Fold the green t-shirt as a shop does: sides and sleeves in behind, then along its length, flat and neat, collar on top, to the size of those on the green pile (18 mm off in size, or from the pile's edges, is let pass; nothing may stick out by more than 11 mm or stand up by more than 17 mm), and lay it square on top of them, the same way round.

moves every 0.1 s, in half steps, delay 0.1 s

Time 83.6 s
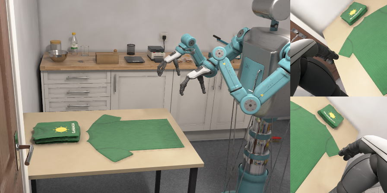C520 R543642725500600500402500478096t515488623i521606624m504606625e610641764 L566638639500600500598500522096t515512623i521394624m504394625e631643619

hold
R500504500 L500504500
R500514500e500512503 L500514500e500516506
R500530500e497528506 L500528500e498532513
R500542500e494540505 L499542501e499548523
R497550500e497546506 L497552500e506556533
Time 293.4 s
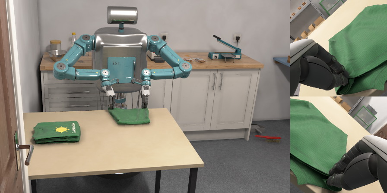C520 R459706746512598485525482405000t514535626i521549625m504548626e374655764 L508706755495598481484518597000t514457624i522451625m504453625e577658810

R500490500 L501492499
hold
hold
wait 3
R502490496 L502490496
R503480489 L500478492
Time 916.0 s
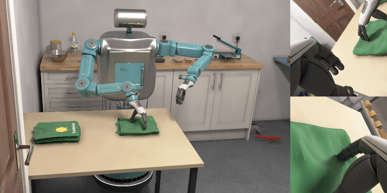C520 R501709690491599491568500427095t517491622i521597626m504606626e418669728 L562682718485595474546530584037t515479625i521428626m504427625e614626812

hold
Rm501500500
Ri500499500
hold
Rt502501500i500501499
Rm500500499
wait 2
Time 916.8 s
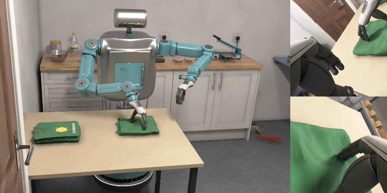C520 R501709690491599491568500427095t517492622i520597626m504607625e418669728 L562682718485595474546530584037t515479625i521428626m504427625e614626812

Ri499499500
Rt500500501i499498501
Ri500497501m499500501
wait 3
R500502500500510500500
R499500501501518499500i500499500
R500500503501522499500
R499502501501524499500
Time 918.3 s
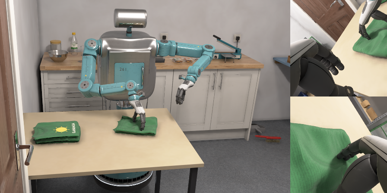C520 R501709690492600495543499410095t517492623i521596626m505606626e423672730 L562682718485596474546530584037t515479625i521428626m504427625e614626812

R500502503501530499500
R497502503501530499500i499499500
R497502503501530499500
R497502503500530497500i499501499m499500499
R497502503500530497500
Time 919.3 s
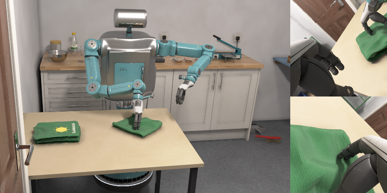C520 R500709692496600500490499400095t517492623i520597626m504607625e435675735 L562682718485595474546530584037t515479625i521428626m504427625e614626812

R497500503500530497500
R498502504500530497500i500500499
R498502504499530499500i500501499e521496502
R498502504499530499500e517488492
R498500504499530499500i500499500e516484488
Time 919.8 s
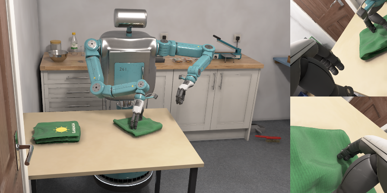C520 R500709693498600500464499407095t517492623i521597626m504606625e440674736 L562682718485596474546530584037t515479625i521428626m504427625e614626812

R499500501500528497500i500498501e515482489
R500502503500528497500i500497501e513482491
R500500503497526497500e512472481
R501500504497524497500e505442452
R497500503499524499500e503438451
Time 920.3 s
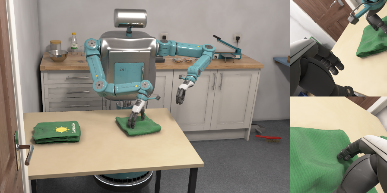C520 R500709694501600498442499418094t517492623i521596626m504606625e443666730 L562682718485595474546530584037t515479625i521428626m504427625e614626812

R493502501500526500500e508456471
R496502501501524499500m500501500e513470485
R499500501500522497500e512474489
R499500501499514499500
hold
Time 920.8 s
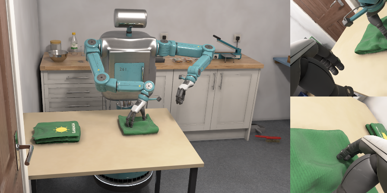C520 R499709694501600497427499432094t517492623i521595626m504606625e446658725 L562682718485595474546530584037t515479625i521428626m504427625e614626812

hold
hold
hold
hold
hold
hold
hold
hold
hold
hold
Rm500500499
hold
hold
hold
hold
Rt501500500m500500501
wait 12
Rm499501500
hold
hold
Ri501499501
hold
hold
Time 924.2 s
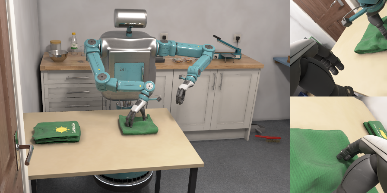C520 R499709694501600497426499432095t517492623i521595627m504607625e446658725 L562682718485595474546530584037t515479625i521428626m504427625e614626812

Ri500499500
Ri500501499m500500499
Ri500502499
Ri499503499
hold
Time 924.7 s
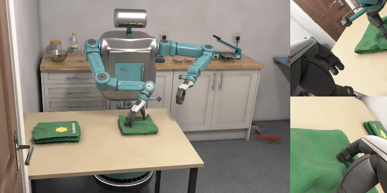C520 R499709694501600497426499432095t518492623i521597626m504607625e446658725 L562682718485595474546530584037t515479625i521428626m504427625e614626812

Rm500499501 B495500500
B483500500
B468500500
R500498506 L498496507499500499500 B456500500
Ri500499500 B447501500
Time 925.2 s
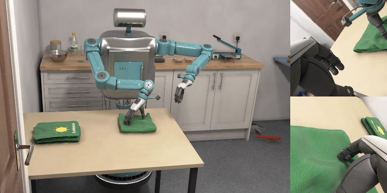C520 R496709706501600497426499433096t518492623i521598626m504607625e443658737 L559682730486596474546530584037t515479625i521428626m504427625e611626823

B442501499
Ri500499500 B442501499
Ri500499500m501499500 B447500500
Rt499501500i500498501 B455500500
Ri500497501 B467500500
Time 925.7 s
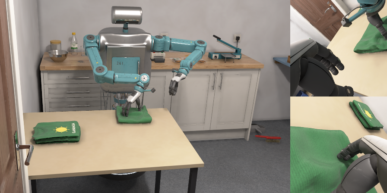C520 R490709735501600496426498433095t518492623i521597626m505606625e437658766 L553682759486595474546530584037t515479625i521428626m504427625e605626852

Ri500498501 B482500500
Rt499500500
Rt499500500m499500500
Ri500500499
Ri500501499
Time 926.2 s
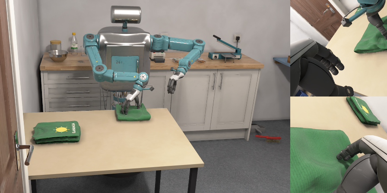C520 R489709739501600497426499433094t517492623i521595627m504606625e436658770 L552682763486596474546530584037t515479625i521428626m504427625e605626857

Ri500502499
Ri500501500
Ri500500501
hold
Ri500499500
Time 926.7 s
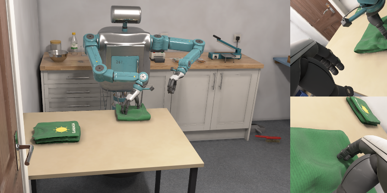C520 R489709740501600497426499433095t517492623i521597627m504606625e436658770 L552682763486596474546530584037t515479625i521428626m504427625e605626857

Ri500500499
R500500500i500502499
hold
hold
Rm500501500
hold
Ri500499500
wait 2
Ri500498501
Rm500499501
hold
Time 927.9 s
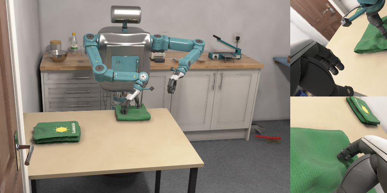C520 R489709740501600497426499433095t517492623i521596626m504607625e436658771 L552682763486596474546530584037t515479625i521428626m504427625e605626857

hold
Ri501500500
hold
Ri501501500m500500499
hold
Ri500501499
Ri500501499
Ri499502499
hold
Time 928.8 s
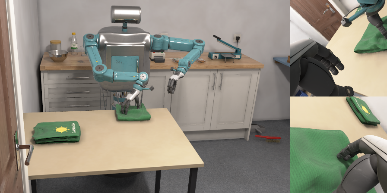C520 R489709740501600497426499433095t517492623i521597626m504606625e436658771 L552682763486596474546530584037t515479625i521428626m504427625e605626857

Ri499500500
Ri500499500
hold
Ri500498501
Ri500497501
Ri500498501
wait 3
Ri500500499
Ri500501500
Ri500502500
hold
hold
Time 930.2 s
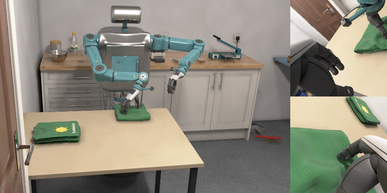C520 R489709740501600497426499433095t517492623i521597627m504606625e436658771 L552682763486596474546530584037t515479625i521428626m504427625e605626857

Ri501501499m500500501
Ri501502499
hold
Ri500502499
R499500501500498500500
R500500503500494500500e495494494
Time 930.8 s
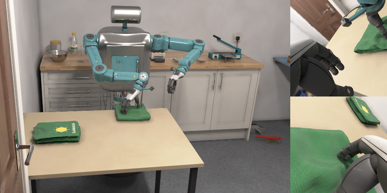C520 R489709740501600497426499432096t517492623i521599625m504607626e436658770 L552682763486596474546530584037t515479625i521428626m504427625e605626857

R498502504500494500500i500504500e492490491
R498502504500494500500i500505500m500500499e492488491
R498500504500494500500i500505499e492490491
R500500503500492500500e493490493
R501500501501492499500t499500500e495490491
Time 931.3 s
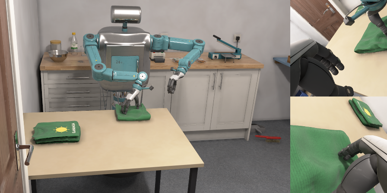C520 R489709741501600497431498428096t517492623i521605624m504607625e434656768 L552682763486596474546530584037t515479625i521428626m504427625e605626857

R500500500m500499500e496488493
R500500500500496500500e497492494
R500498500
R500496500500498500500
R500496500500498500500e497488494
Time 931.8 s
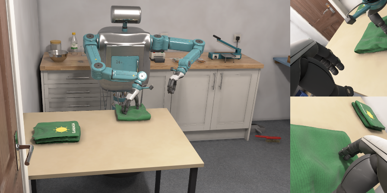C520 R489708741502600497433499426096t517492623i521606624m504607625e434654767 L552682763486596474546530584037t515479625i521428626m504427625e605626857

R500494500t499499500e499482493
R500492500500498500500t498497501e499482493
R499492499t499496500e499484493
R499490499e500484492
hold
